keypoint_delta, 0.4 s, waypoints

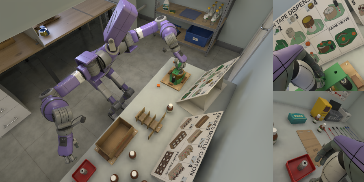R -330 758 185, 0 100 0, -3 0 -100, 40, tips 15 20 125, 23 74 125, 6 74 125, -10 40 66. L 288 795 789, 0 100 -1, -81 1 59, 1, tips 15 -39 124, 23 -54 126, 7 -54 125, -10 -42 56. Base. Camera 935, -3 81 59, 100 3 0

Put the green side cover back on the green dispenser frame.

R500500500t500500500i500500500m500499500r500500500 L497540503506500493499499498t503480491i498511496m498509495r500500500
